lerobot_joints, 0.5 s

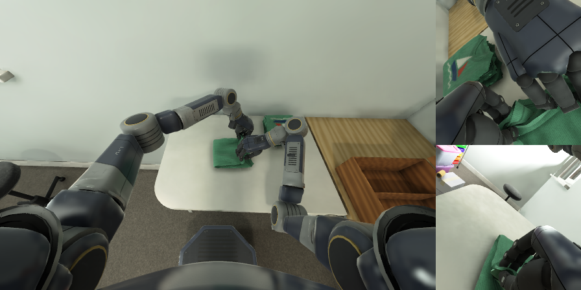R joints 8 25 3 87 55 -114 -80, 434 -116 867, -1 25 -97, -4 97 25, 2, tips 16 42 122, 21 58 125, 4 59 125, -13 54 122, -28 56 109. L joints -4 76 -82 43 95 -63 -46, 551 -112 868, 0 13 -99, -4 99 13, 0, tips 16 -41 123, 21 -57 125, 4 -56 125, -13 -52 122, -28 -54 109. Torso joints 568. Base. Head 0 54. Camera 107 -1 1419, 58 0 -81, 0 -100 0
{"right_j1.pos": 8.3, "right_j2.pos": 25.0, "right_j3.pos": 2.5, "right_j4.pos": 87.3, "right_j5.pos": 55.4, "right_j6.pos": -113.6, "right_j7.pos": -79.7, "right_grip.pos": 2, "right_thumb_x.pos": 15.9, "right_thumb_y.pos": 42.1, "right_thumb_z.pos": 121.9, "right_index_x.pos": 21.3, "right_index_y.pos": 58.0, "right_index_z.pos": 124.9, "right_middle_x.pos": 3.6, "right_middle_y.pos": 59.2, "right_middle_z.pos": 124.7, "right_ring_x.pos": -12.9, "right_ring_y.pos": 54.5, "right_ring_z.pos": 121.6, "right_little_x.pos": -28.0, "right_little_y.pos": 56.1, "right_little_z.pos": 109.4, "left_j1.pos": -4.4, "left_j2.pos": 75.5, "left_j3.pos": -81.7, "left_j4.pos": 43.3, "left_j5.pos": 94.8, "left_j6.pos": -63.2, "left_j7.pos": -46.4, "left_grip.pos": 0, "left_thumb_x.pos": 15.5, "left_thumb_y.pos": -41.4, "left_thumb_z.pos": 123.2, "left_index_x.pos": 21.5, "left_index_y.pos": -57.2, "left_index_z.pos": 125.2, "left_middle_x.pos": 3.6, "left_middle_y.pos": -56.2, "left_middle_z.pos": 124.6, "left_ring_x.pos": -12.9, "left_ring_y.pos": -52.0, "left_ring_z.pos": 122.1, "left_little_x.pos": -27.7, "left_little_y.pos": -53.8, "left_little_z.pos": 109.2, "t1.pos": 567.9, "forward.pos": 0.0, "left.pos": 0.0, "turn_left.pos": 0.0, "pan.pos": 0.0, "tilt.pos": 54.0}

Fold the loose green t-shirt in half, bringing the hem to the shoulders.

{"right_j1.pos": 8.8, "right_j2.pos": 24.6, "right_j3.pos": 2.6, "right_j4.pos": 86.9, "right_j5.pos": 55.1, "right_j6.pos": -113.3, "right_j7.pos": -81.0, "right_grip.pos": 0, "right_thumb_x.pos": 16.8, "right_thumb_y.pos": 54.5, "right_thumb_z.pos": 116.9, "right_index_x.pos": 20.6, "right_index_y.pos": 49.4, "right_index_z.pos": 121.6, "right_middle_x.pos": 3.9, "right_middle_y.pos": 54.3, "right_middle_z.pos": 122.7, "right_ring_x.pos": -12.8, "right_ring_y.pos": 54.5, "right_ring_z.pos": 121.3, "right_little_x.pos": -27.9, "right_little_y.pos": 56.0, "right_little_z.pos": 109.4, "left_j1.pos": -5.5, "left_j2.pos": 75.2, "left_j3.pos": -81.6, "left_j4.pos": 41.9, "left_j5.pos": 94.6, "left_j6.pos": -63.1, "left_j7.pos": -46.9, "left_grip.pos": 0, "left_thumb_x.pos": 17.6, "left_thumb_y.pos": -56.3, "left_thumb_z.pos": 116.7, "left_index_x.pos": 20.3, "left_index_y.pos": -46.7, "left_index_z.pos": 121.2, "left_middle_x.pos": 4.0, "left_middle_y.pos": -51.8, "left_middle_z.pos": 122.6, "left_ring_x.pos": -12.8, "left_ring_y.pos": -51.3, "left_ring_z.pos": 122.1, "left_little_x.pos": -27.6, "left_little_y.pos": -53.8, "left_little_z.pos": 109.2, "t1.pos": 567.9, "forward.pos": 0.0, "left.pos": 0.0, "turn_left.pos": 0.0, "pan.pos": -0.1, "tilt.pos": 54.0}
